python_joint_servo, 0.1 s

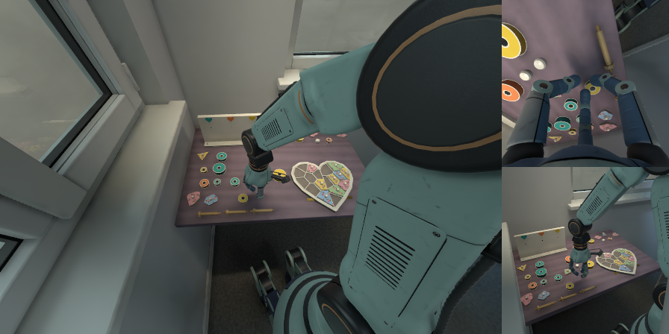R joints -8 5 126 -3 39 -99, 336 50 81, -2 0 -100, -32 95 0, 18, tips 0 -17 146, 15 9 147, -15 8 146. Torso joints 150. Base. Camera 53 184 632, 57 -21 -79, -35 -94 0
arm.servo_j([-0.143, 0.092, 2.201, -0.047, 0.675, -1.722])
arm.gripper.move(0.018)
arm.move_thumb(0.000, -0.017, 0.146)
arm.move_index(0.015, 0.009, 0.147)
arm.move_middle(-0.015, 0.008, 0.146)
torso.move(0.150)
base.move(0.000, 0.000, 0.000)

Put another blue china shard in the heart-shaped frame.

arm.servo_j([-0.268, 0.152, 2.116, -0.078, 0.694, -1.646])
